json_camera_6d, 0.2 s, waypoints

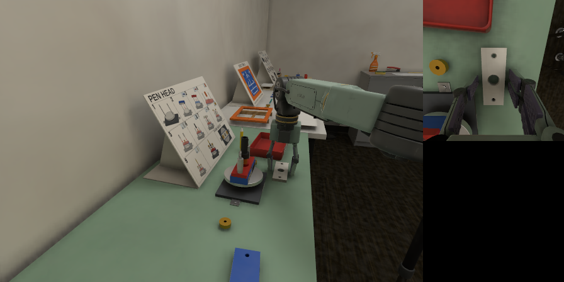R 224 81 746, 2 92 38, 94 11 -32, 56. Camera 1186, -2 -92 -38
{"arm": {"position": [0.224, 0.081, 0.746], "rotation": [0.338, -0.362, 0.868, 0.941, 0.114, -0.319], "gripper": 0.056}}

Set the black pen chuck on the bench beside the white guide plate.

{"arm": {"position": [0.221, 0.054, 0.734], "rotation": [0.336, -0.362, 0.869, 0.942, 0.112, -0.317], "gripper": 0.035}}
